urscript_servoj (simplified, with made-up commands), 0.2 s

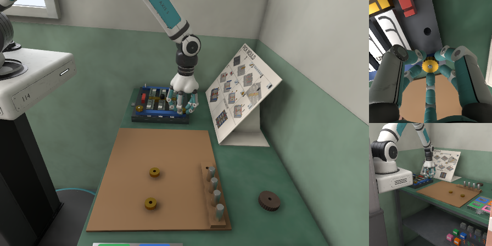R joints -25 41 99 1 40 88, 559 236 60, -1 0 -100, 45 -90 -1, 35, tips 0 -26 146, 24 -8 146, 15 21 147, -15 21 146, -24 -8 146. Torso joints 707. Base. Camera 601 -517 502, -3 83 -56, 99 9 8
servoj([-0.4367, 0.7122, 1.7264, 0.0097, 0.7063, 1.5387])
rq_move(198)
set_thumb([0.000, -0.026, 0.146])
set_index([0.024, -0.008, 0.146])
set_middle([0.015, 0.021, 0.147])
set_ring([-0.015, 0.021, 0.146])
set_little([-0.024, -0.008, 0.146])
set_torso([0.707])
set_base([0.000, 0.000, 0.0000])

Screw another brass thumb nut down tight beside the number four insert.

servoj([-0.4398, 0.7140, 1.7253, 0.0031, 0.7081, 1.1050])
rq_move(197)
set_thumb([0.000, -0.025, 0.146])
set_index([0.025, -0.008, 0.146])
set_little([-0.025, -0.008, 0.147])
